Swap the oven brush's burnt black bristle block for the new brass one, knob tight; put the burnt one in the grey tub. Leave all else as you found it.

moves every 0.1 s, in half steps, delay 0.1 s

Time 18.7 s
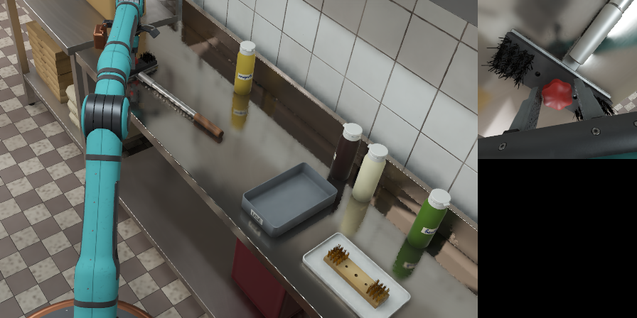C544 R428794663500600500497500400047

R498496498500640500500
R499496498500640500500
R498496497502640499500
R499496496501640499500
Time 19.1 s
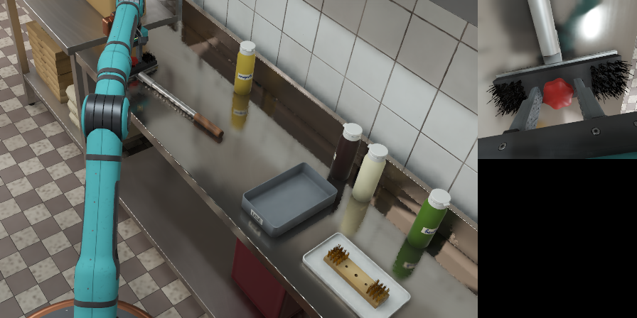C544 R427794663499600499425499434047

R498496496501638498500
R499496497500638500500
R500498498500640500500
R500498498500640500500
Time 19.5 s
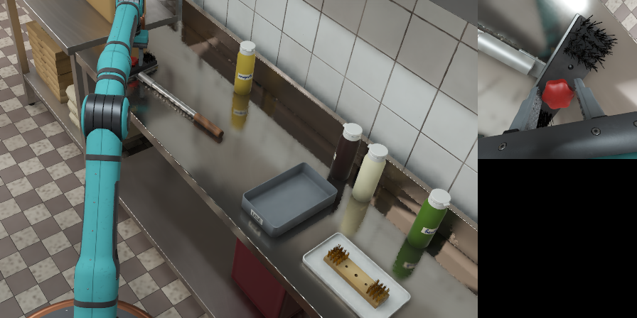C544 R427794663499600500400500509047

R500496498502640498500
R497496499501640497500
R498496497502640499500
R499498499500640500500
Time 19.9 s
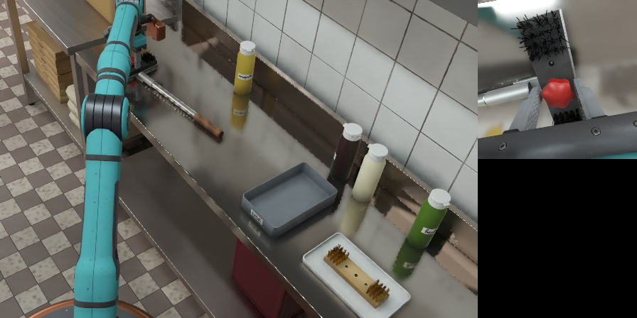C544 R427794663500600500439500579047

R499496497500638500500
R499496497500638500500
R498498498500640500500
R498496498500640500500
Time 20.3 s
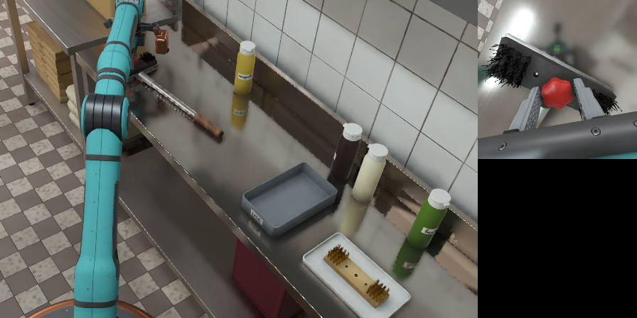C544 R427794663500600500515500599047

R499498498500640500500
R499498498500626500500
R500496497500586500500
R500496497500542500460
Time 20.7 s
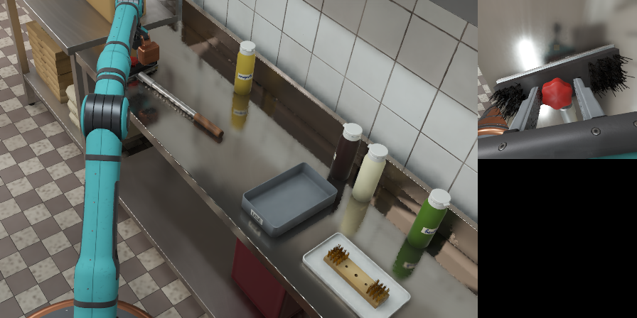C544 R427794663500600500580500560047

R499496497500512500460
R499496497500500500460
R499496497500498500490
R499496497500498500490
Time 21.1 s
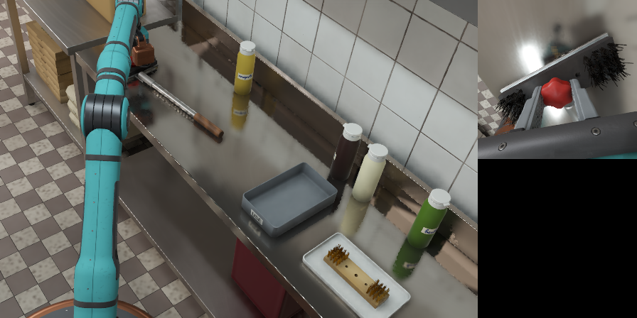C544 R427794663500600500586500550037

R499496497500500500490
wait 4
R499496497500454500500
R499496497500410500500
R499496497500372500500
R499496499500362500500
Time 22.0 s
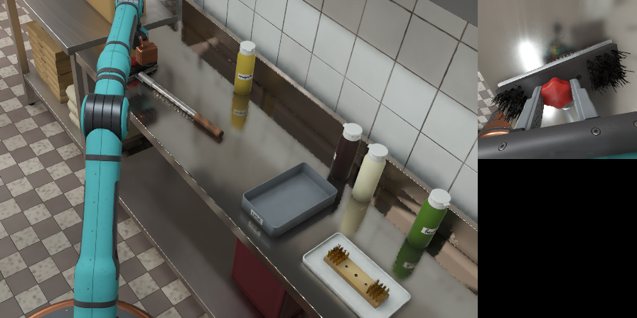C544 R427794663500600500574500567037

R499496498500360500500
R498496496500360500500
R499496496500360500500
R498496496500360500500
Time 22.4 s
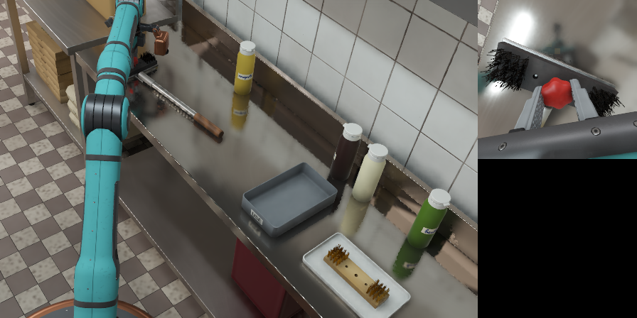C544 R428794663500600500503500600037

R498496498500360500500
R499496497500360500500
R499496497500360500500
R499496496500360500500
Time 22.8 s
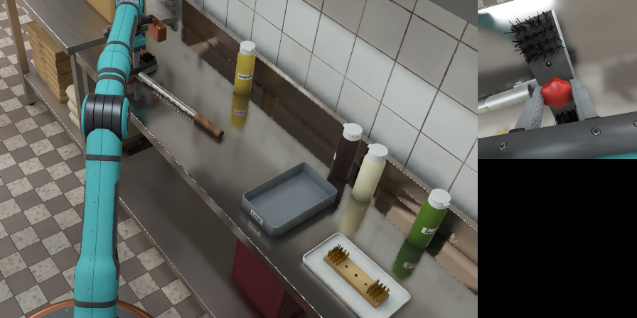C544 R427794663499600500429500571037

R499496496500362500500
R499496496500362500500
R499496496500360498500
R500496498500360498500
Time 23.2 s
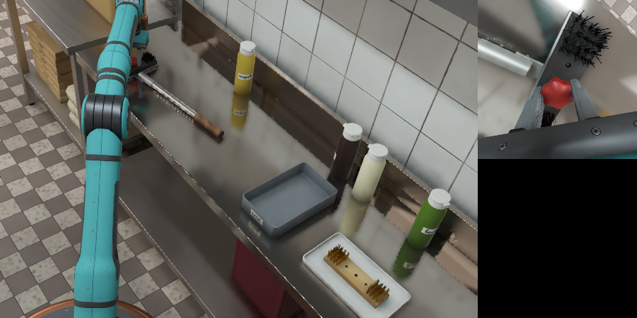C544 R427794663499600500400499498037

R500496498500360500500
R501496498500360500500
R500496497501360498500
R500496497501360499500
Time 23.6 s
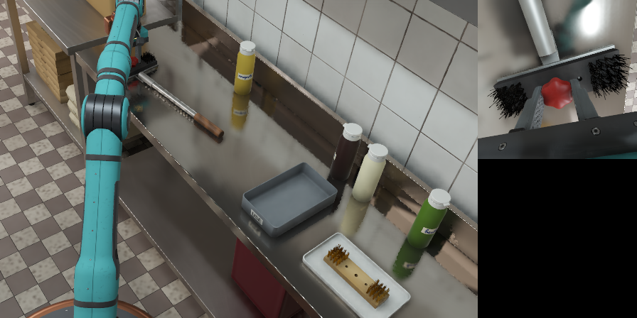C544 R427794663500600500433499425037

R501496497500360500500
R499496498500360500500
R500496498500360500500
R500496498500360500500
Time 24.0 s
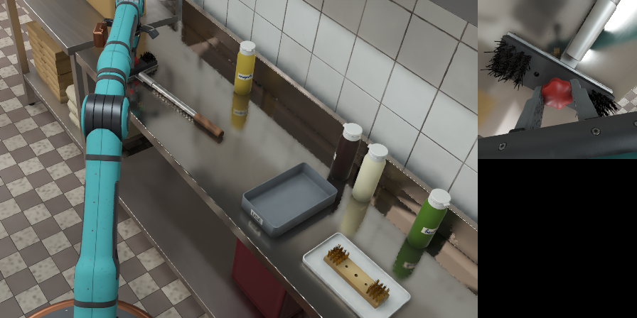C544 R427794663500600499509499400037

R499496498500360500500
R499496497500360500500
R498496499500388500500
R499496498500434500510
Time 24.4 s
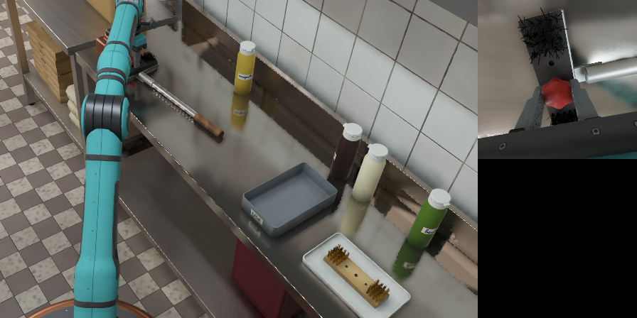C544 R428794663500600500579500438037

R499496498500502500500
R499496498500566500500
R498496496500612500500
R498498497502634499500
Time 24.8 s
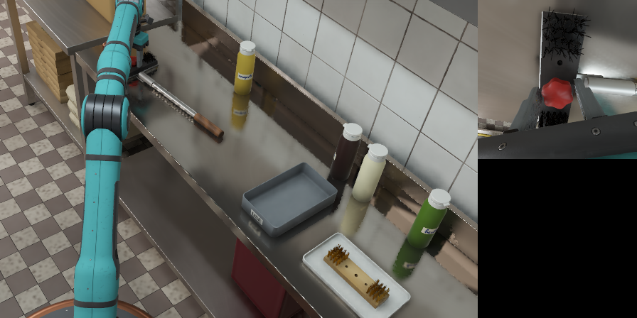C544 R427794663500600500588500452047

R497498497502640499500
R500496497502640501500
R501496498502640501500
R501496498502640501500
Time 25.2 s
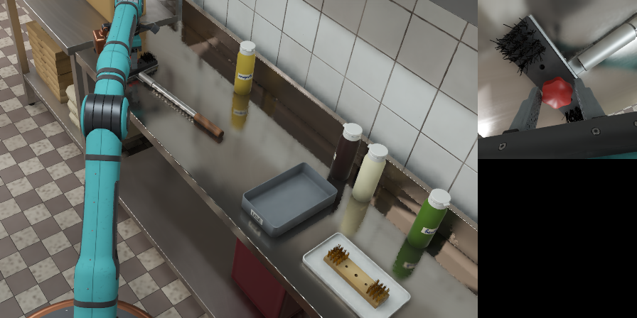C544 R427794663501600500527499404047

R498496498500640500500
R497496496500640500500
R499496496500640500500
R500496496502640499500
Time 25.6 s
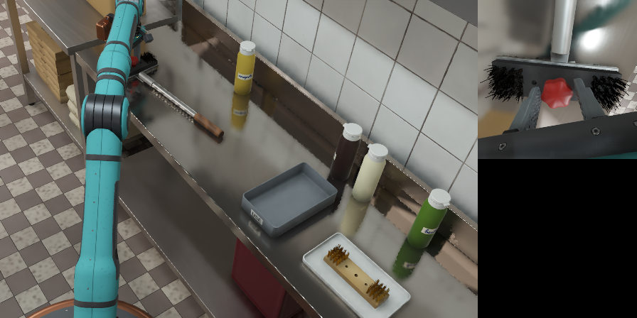C544 R427794663500600499448499414047

R499496499501640499500
R498498499503640500500
R498498499502640501500
R498496498500640500500
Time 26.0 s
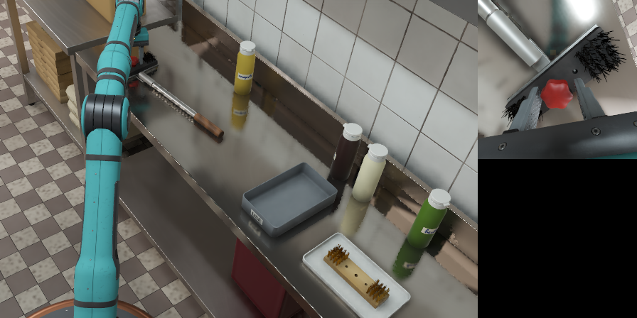C544 R427794663500600500402500479047

R500494496500638500500
R500496498500638498500
R498498496501640497500
R499496498502640499500
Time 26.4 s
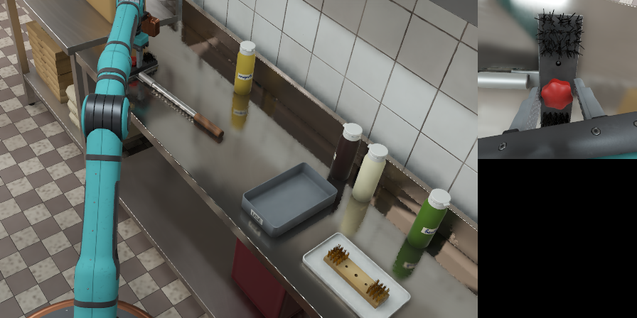C544 R428794663499600500417500556047

R497498497500640500500
R499496497500640500500
R499498497500640500500
R498496498500640500500
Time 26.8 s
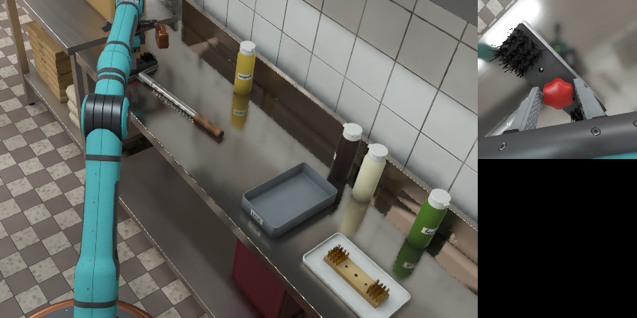C544 R427794663500600500485500599047

R498496498500638500500
R499496498500640500500
R499498498500626500500
R499496498500586500500
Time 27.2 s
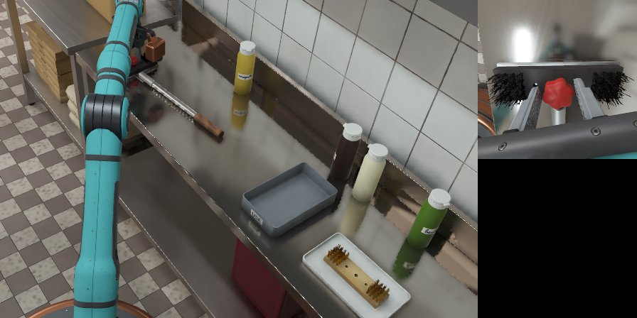C544 R427794663500600500561500579047

R500496497500542500460
R499496497500512500460
R499498497500500500460
hold
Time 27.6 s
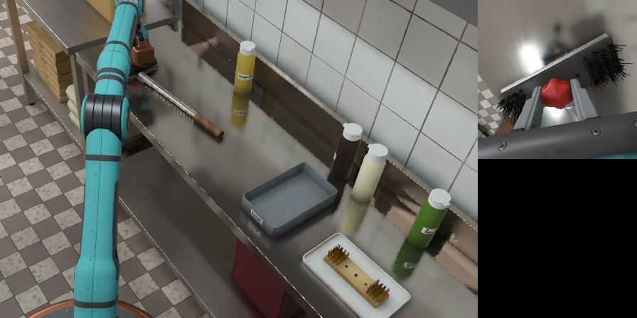C544 R427794663500600500586500550038

hold
hold
R499498497500456500500
R499498497500410500500
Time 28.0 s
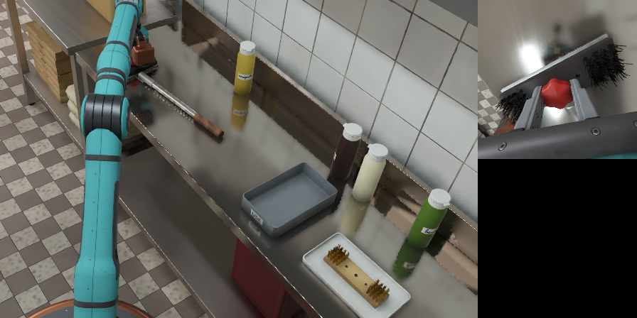C544 R427794663500600500586500551037

R499498497500372500500
R500498497500362500500
R500496497500360500500
R499496498500360500500
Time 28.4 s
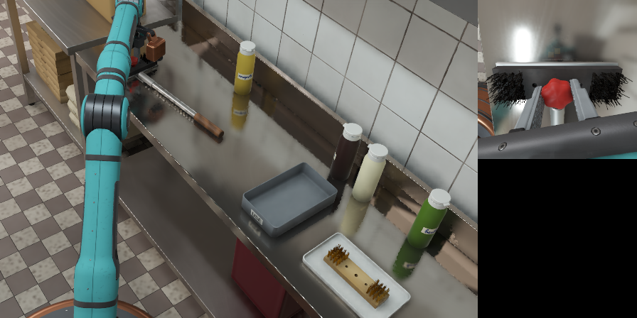C544 R427794663500600500543500590037

R500496498500360500500
R500496498500360500500
R498496498500360500500
R499496497500360500500
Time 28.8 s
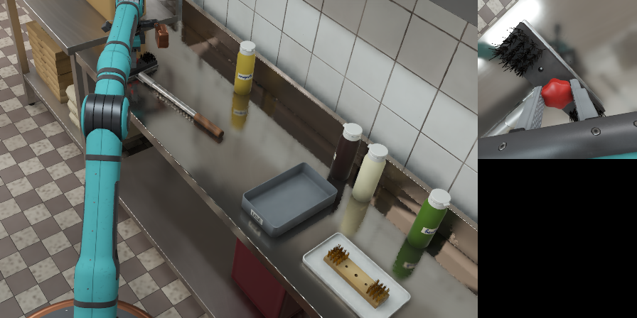C544 R427794663499600500463500593037

R499496497500360500500
R500496497500360500500
R499496498500360500500
R499496498499360498500
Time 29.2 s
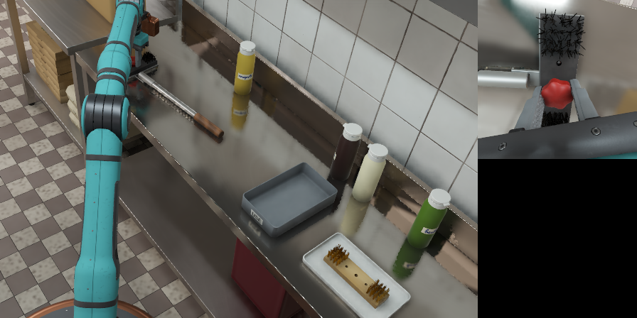C544 R427794663499600500407499537037

R500496498500360498500
R500496498500360500500
R499496498500360500500
R499496497500360500500
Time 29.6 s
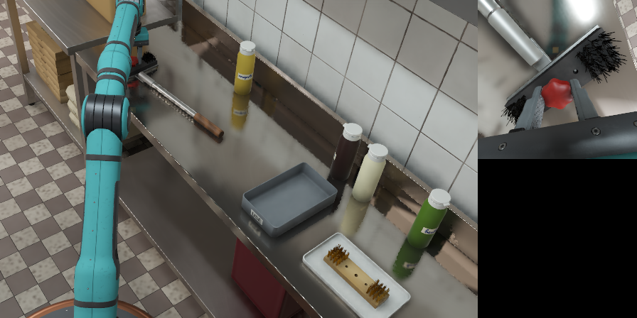C544 R427794663500600499409499458037

R500496497501360498500
R499496496500362500500
R498496497500362500500
R499496496500360500500
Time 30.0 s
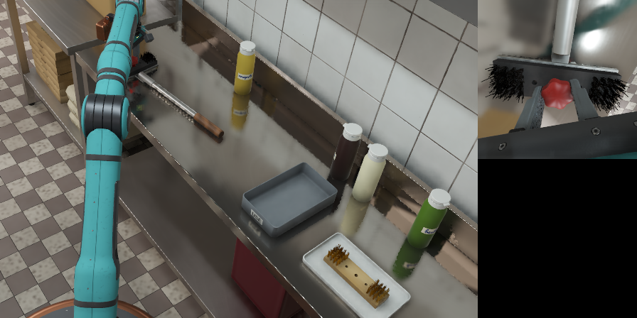C544 R427794663500600499469499405037

R500496498500360500500
R498496498500360500500
R499496498500360500500
R499496497500360500500
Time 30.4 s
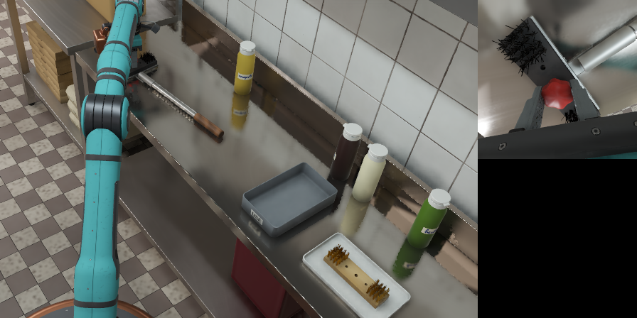C544 R427794663500600500547500412037

R500496497500388500500
R500496497500432500510
R499496498500502500500
R499498498500566500500
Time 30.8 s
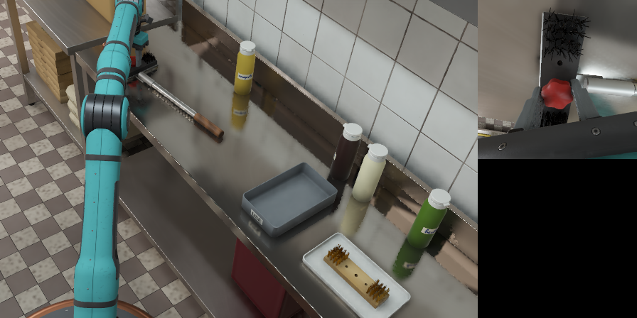C544 R427794663500600500592500461048

R497498499500614500500
R498498497500634500500
R499496496500640500500
R500496497502640501500
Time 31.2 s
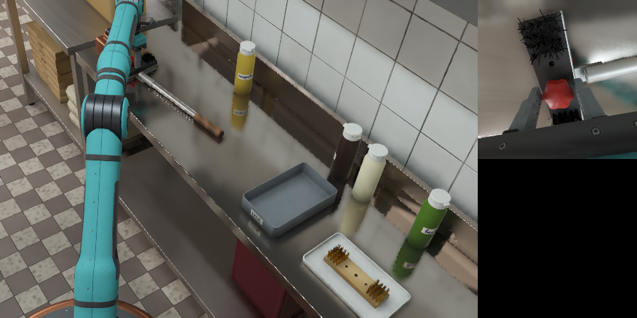C544 R427794664500600500563499422047

R499496497502640501500
R499496498502640501500
R498496496500640500500
R500496498500640500500
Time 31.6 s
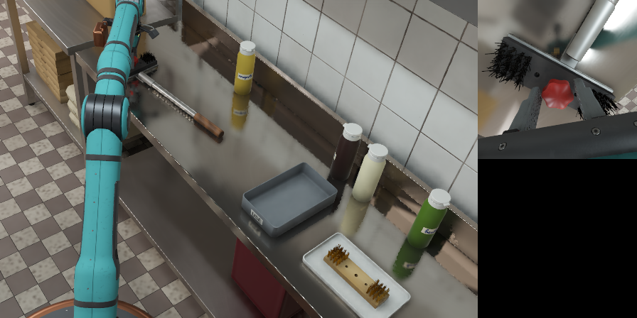C544 R427794663500600500487500401047

R499496498500640500500
R499496498502640499500
R497496497501640499500
R498496496501640498500
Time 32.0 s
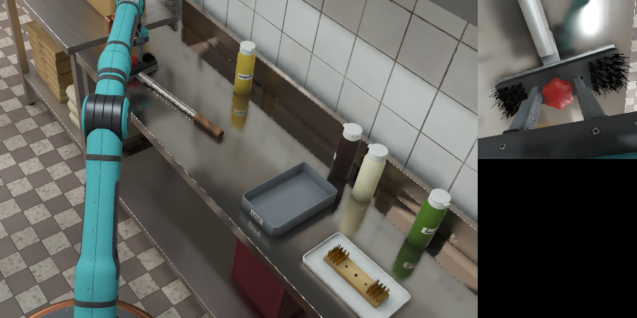C544 R427794663500600499419499442047

R499498497500638500500
R500498498500638500500
R500498498502640500500
R500496498502640498500
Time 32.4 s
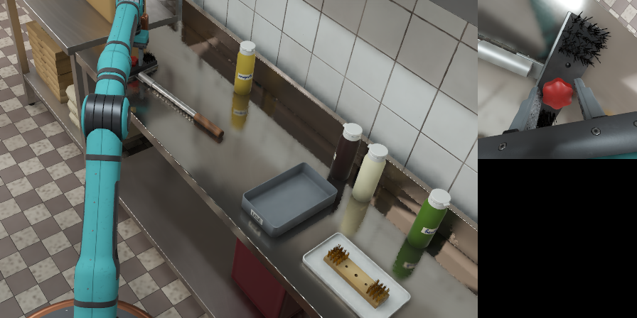C544 R427794663499600499402499519047

R498496496501640497500
R499496498500640500500
R499498499500640500500
R498496499500640500500
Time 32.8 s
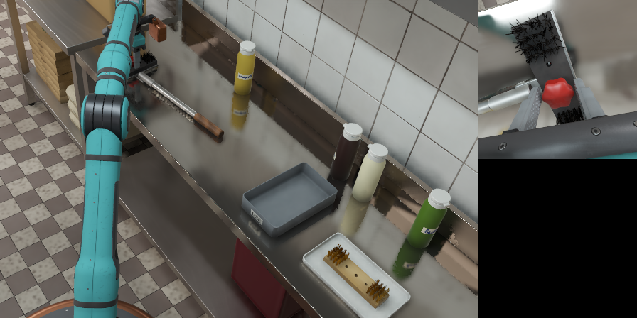C544 R427794663500600500447500585047

R499496497500610500500
R498496498500566500460
R500496498500526500460
R500496498500506500460
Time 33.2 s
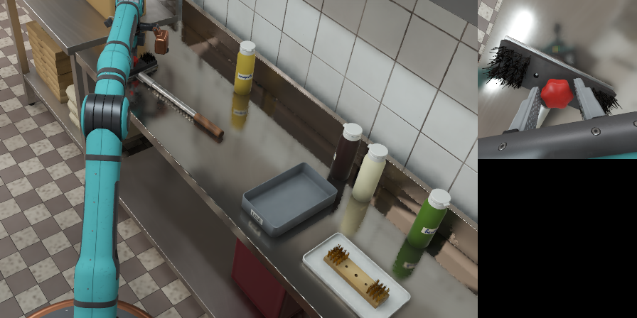C544 R427794663500600500512500599044

R498496498500500500490
R498496498500500500490
R498496498500500500490
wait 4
R499496496500454500500
R499496496500410500500
R500496496500372500500
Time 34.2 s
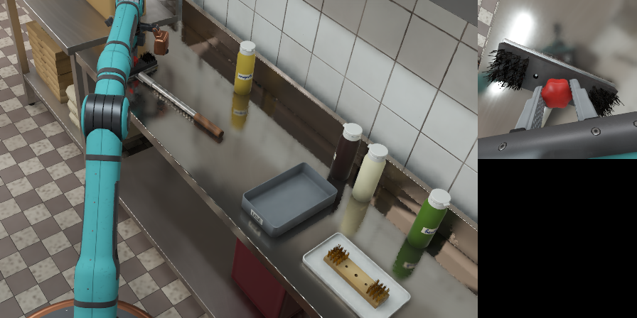C544 R427794663500600500511500599037

R498496498500362500500
R499496498500360500500
R499496497500358500500
R500496497500360500500
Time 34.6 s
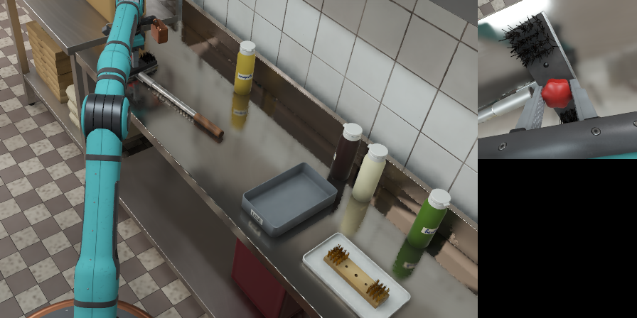C544 R427794663500600500439500579037

R499496496500360500500
R500496496500360500500
R499496496500360500500
R500496496500360500500
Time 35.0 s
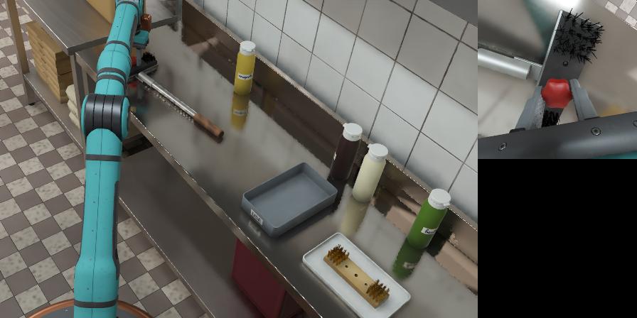C544 R427794663500600500400500510037

R500496498500360500500
R501496498500360500500
R499496497500360500500
R500496497500360500500
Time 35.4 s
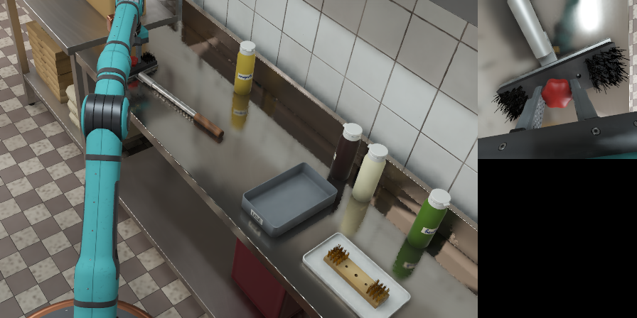C544 R427794663500600500425499434037

R500496497500360500500
R501496497500360500500
R500496498500360500500
R500496498500360500500
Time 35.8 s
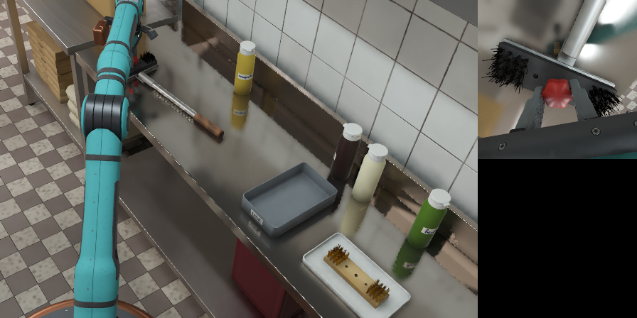C544 R427793663500600500497500400037

R500496498500360500500
R499496497500360500500
R499496497500368500500
R499492499500406500500
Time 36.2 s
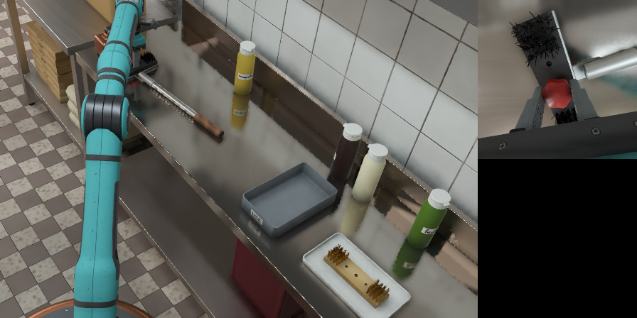C544 R427793663500600500571500429037

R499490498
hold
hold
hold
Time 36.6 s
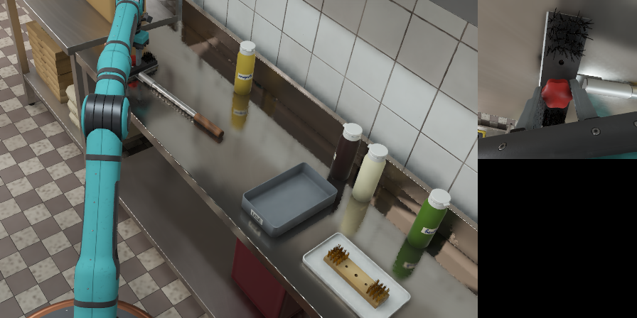C544 R428793663500600500593500463037

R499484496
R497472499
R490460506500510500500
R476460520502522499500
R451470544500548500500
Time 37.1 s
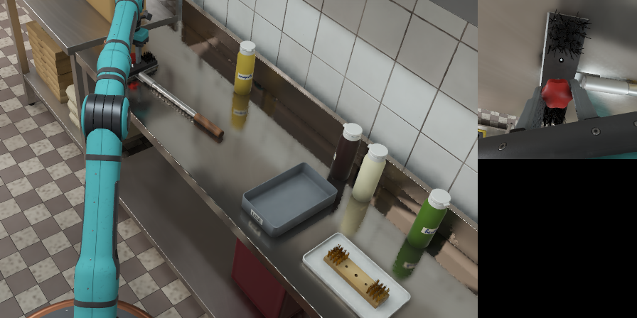C544 R427789664500600500593500462037

R432486564500568500500
R427516571500576500500
R433542565500568500500
R455562542502546499500
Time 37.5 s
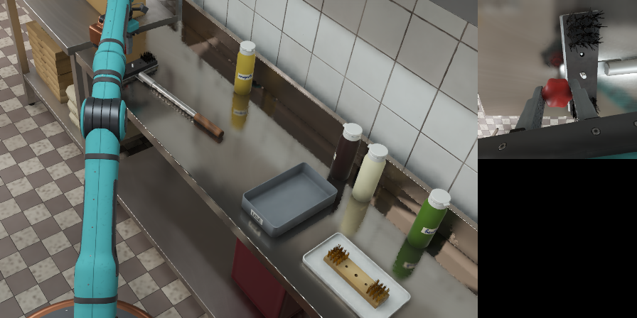C544 R418787673500600499576500435037

R477570519
R492560504502508501500
R498540496502502501500
R500520497
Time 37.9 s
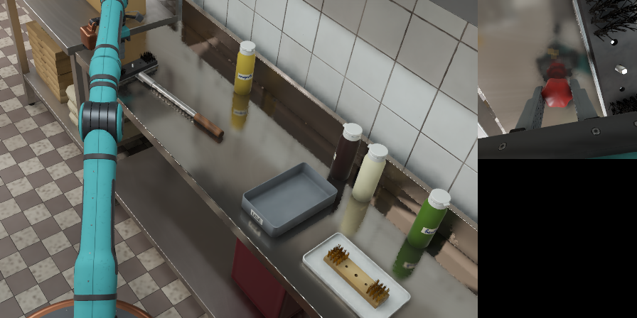C544 R412798678501600500561499421037

R498508499500500500520
hold
hold
hold
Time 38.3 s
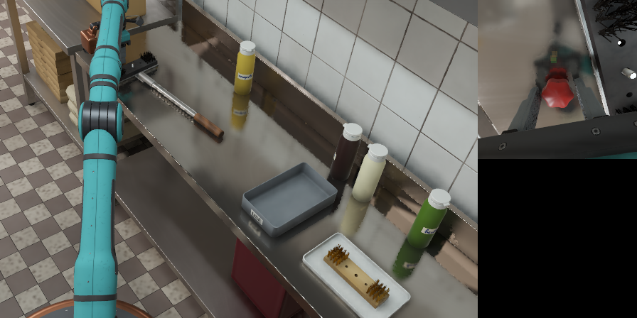C544 R412801679500600500560500420057

hold
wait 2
R498482496
R498464496500500500506
R498438496
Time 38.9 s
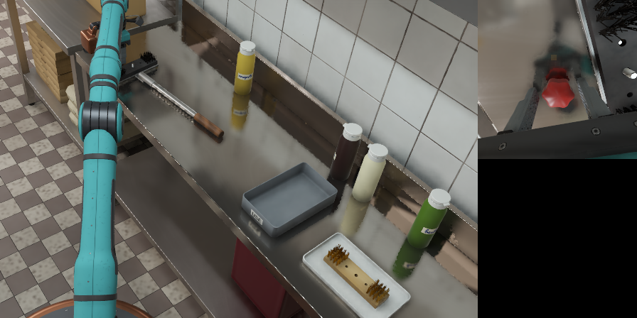C544 R412800679500600500561500420057

R501424496
R511426486500498500500
R526436472500494500500
R550456448500486500500
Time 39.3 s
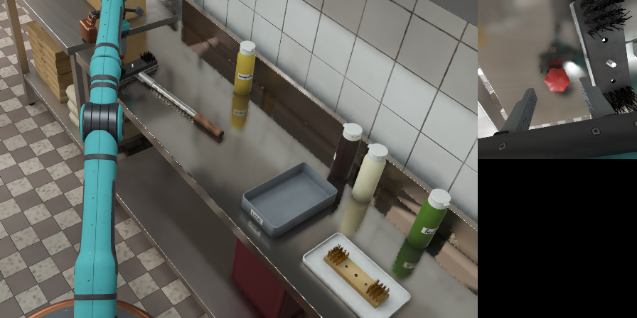C544 R413789678500600500561500421063

R569474427501480498500
R574490424500480500500
R563494433500482500500
R538498459
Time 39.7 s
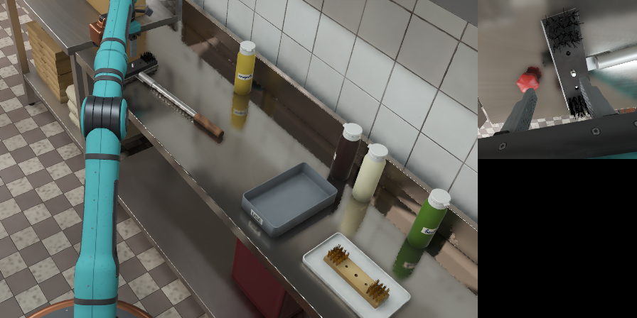C544 R424785667500600500569500427063

R518498478
hold
hold
hold
R500496497
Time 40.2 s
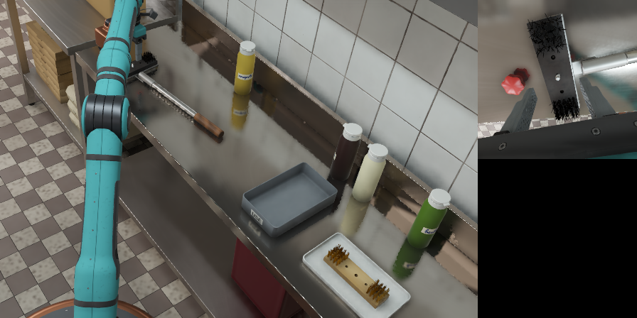C544 R427785664500600499571500430063

hold
R501496499
hold
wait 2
R499518496
